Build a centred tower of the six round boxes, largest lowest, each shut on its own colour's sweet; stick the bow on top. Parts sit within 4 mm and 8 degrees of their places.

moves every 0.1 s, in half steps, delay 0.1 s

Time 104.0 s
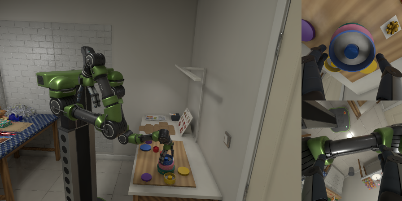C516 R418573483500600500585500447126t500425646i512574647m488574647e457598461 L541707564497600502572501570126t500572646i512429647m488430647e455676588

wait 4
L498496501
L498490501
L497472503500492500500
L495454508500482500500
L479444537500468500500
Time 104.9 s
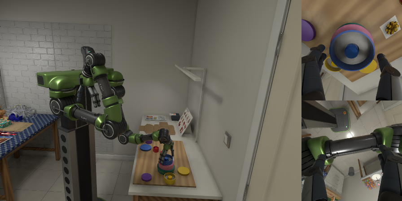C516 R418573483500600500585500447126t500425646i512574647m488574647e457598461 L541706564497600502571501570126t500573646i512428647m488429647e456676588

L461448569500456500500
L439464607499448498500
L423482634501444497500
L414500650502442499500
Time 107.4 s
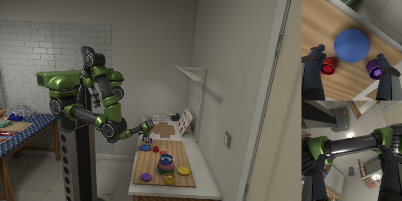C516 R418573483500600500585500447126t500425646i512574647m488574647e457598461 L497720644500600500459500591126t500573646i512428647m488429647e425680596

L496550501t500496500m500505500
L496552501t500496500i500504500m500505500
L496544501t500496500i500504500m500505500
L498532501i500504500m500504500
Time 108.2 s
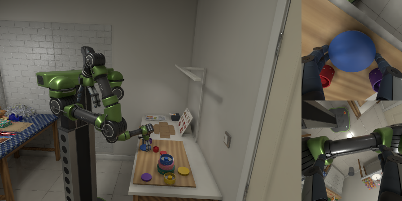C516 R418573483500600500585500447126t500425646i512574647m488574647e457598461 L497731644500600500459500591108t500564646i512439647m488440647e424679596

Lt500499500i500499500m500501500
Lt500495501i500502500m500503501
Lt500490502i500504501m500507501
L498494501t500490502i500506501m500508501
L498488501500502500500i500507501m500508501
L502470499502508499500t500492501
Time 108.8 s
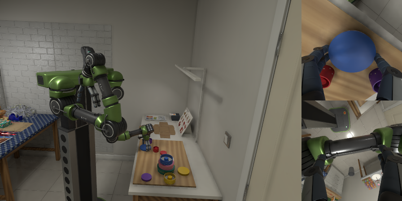C516 R418573483500600500585500447126t500425646i512574647m488574647e457598461 L497731644500600500459500591105t500562646i512440647m488441647e424679596

L507450495502518499500m500508501
L521422486504530499500
L537402474504542499500
L562386454504550499500
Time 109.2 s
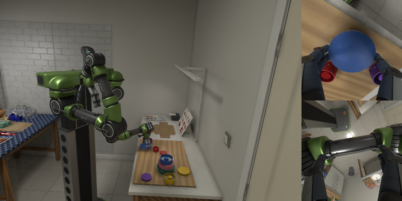C516 R418573483500600500585500447126t500425646i512574647m488574647e457598461 L498725644500600501466499594104t500562646i512441647m488441647e424679596

L582380434504554499500
L596384412504554499500
L603392397506556498500
L604404382504556499500
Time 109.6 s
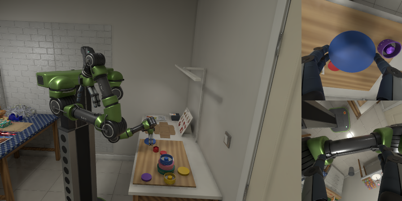C516 R417573483500600500585500447126t500425646i512574647m488574647e457598461 L509707636501600503492497600104t500562646i512441647m488441647e429680599

L599414368504556499500
L592426356504554499500
L585436346504554499500
L575450337504554499500
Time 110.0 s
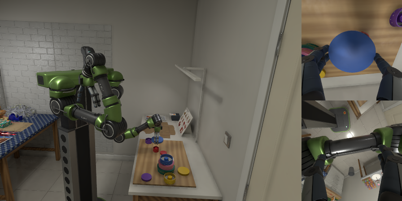C516 R418573483500600500585500448126t500425646i512574647m488574647e457598461 L525694617503600506521494598104t500562646i512441647m488441647e443679599

L564462330504556499500
L551478324504556499500
L538494323504556499500
L523516334504554499500
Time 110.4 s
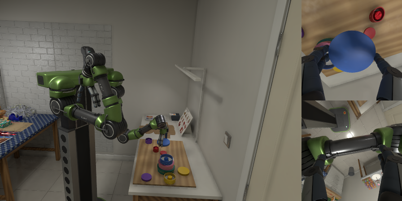C516 R418573483500600500585500447126t500425646i512574647m488574647e457598461 L536687592505600508548491587104t500562646i512441647m488441647e453677593

L511536354504554499500
L501552391502548499500
L498560429501538497500
L495556463499524498500
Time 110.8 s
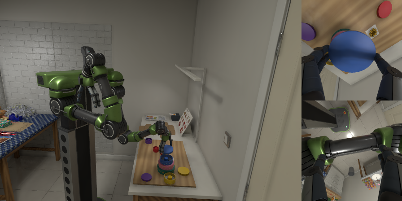C516 R418573483500600500585500447126t500425646i512574647m488574647e457598461 L539691568507599509570489570104t500562646i512441647m488441647e454676587

L496544484
L498526494
hold
L498506501
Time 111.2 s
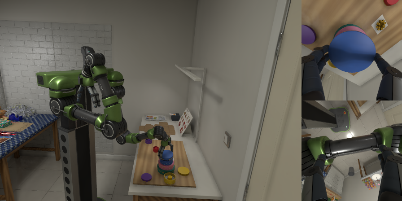C516 R417573483500600500585500447126t500425646i512574647m488574647e457598461 L539698564509599508577488563104t500562646i512441647m488441647e451677588

hold
hold
hold
hold
hold
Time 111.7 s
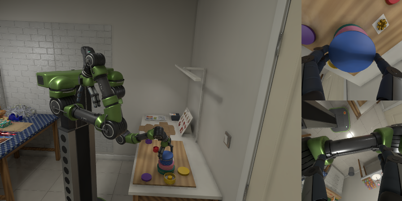C516 R417573483500600500585500447126t500425646i512574647m488574647e457598461 L539699564509599508577488563104t500562646i512441647m488441647e450677589

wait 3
L497500503
L499504504
L499508504
L499512503
L499512503
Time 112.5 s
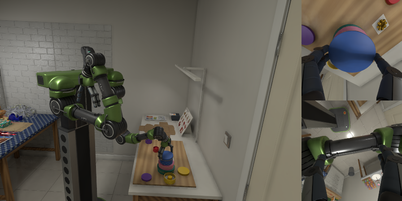C516 R417573483500600500585500447126t500425646i512574647m488574647e457598461 L539700564509599508577488563104t500562646i512441647m488441647e450677589

L501508504
L504504505
L505502507
L505502507
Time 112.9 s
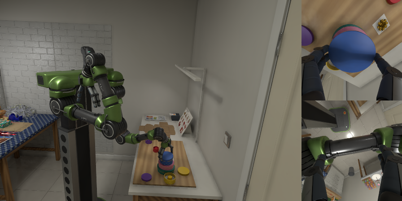C516 R417573483500600500585500447126t500425646i512574647m488574647e457598461 L539702565509599508577488563104t500562646i512441647m488441647e450678589

L504504505499500503500
L503508503497500503500
L503510503494500506500
L501512504493500509500
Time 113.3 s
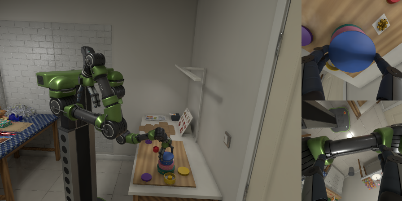C516 R417573483500600500585500447126t500425646i512574647m488574647e457598461 L540702565508599507577490563104t500562646i512441647m488441647e450677589

L499510503491500510500
L496510501493500509500
L496510499493502509500
L496510499
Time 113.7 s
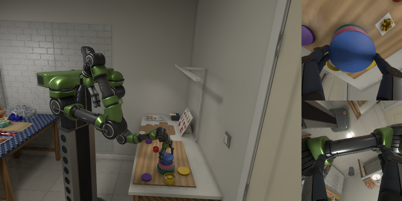C516 R418573483500600500585500447126t500425646i512574647m488574647e457598461 L540704565503600503577496563104t500562646i512441647m488441647e452677589

L496508499496500506500
L498506501
hold
L498500501500500500500
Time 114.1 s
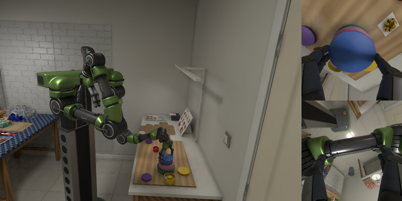C516 R418573483500600500585500447126t500425646i512574647m488574647e457598461 L540706565500600501578500563104t500562646i512441647m488441647e452677589

hold
hold
Lt500494501i500505501m500506501
Lt500498500i500502500m500502500
Lt500501500i500499500m500499500
Lt500502500i500498500m500498500
Lt500503500i500497500m500497500
Lt500504500i500496500m500496500
Li500494500m500494500
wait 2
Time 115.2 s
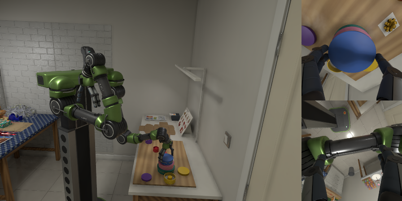C516 R418573483500600500585500447126t500425646i512574647m488574647e457598461 L540706565500600501578500563117t500568645i512434647m488435647e452677589

Lm500499500
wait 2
L498498501
L498496501
L498490501
L499472498
L499454492
L504444469
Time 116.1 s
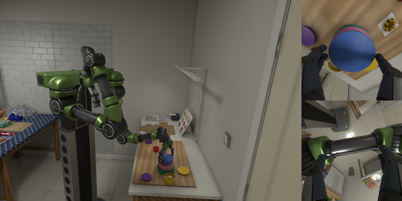C516 R418573483500600500585500447126t500425646i512574647m488574647e457598461 L540705565500600501578500563119t500568645i512432647m488433647e452677589

L508448440
L514474414
L516504398
L516536396498500501500
